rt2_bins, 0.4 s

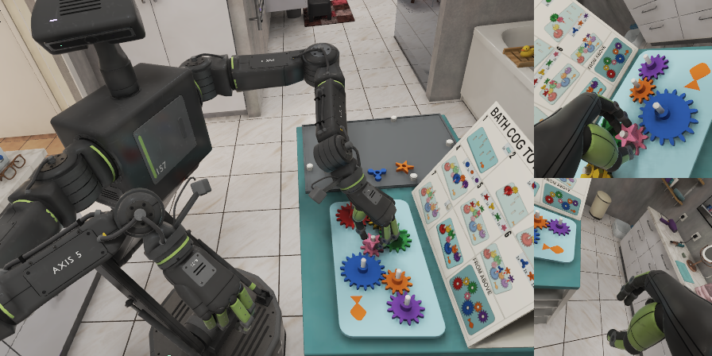R 411 -268 182, -1 0 -100, 99 -13 -1, 45, tips 15 17 124, 24 76 125, 7 77 125, -10 40 66, -22 39 59. L 555 73 53, 0 0 -100, -99 13 0, 22, tips 15 -28 124, 25 -66 125, 6 -66 124, -10 -43 56, -22 -42 51. Base. Camera 685 -500 738, -43 64 -64, 88 46 -12

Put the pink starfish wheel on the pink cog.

0 128 128 128 128 128 128 135 128 128 128 128 128 128 128 128 128 128 128 128 128 128 128 127 133 146 128 128 128 103 128 139 128 128 116 128 128 117 129 128 130 134 128 128 132 128 128 128
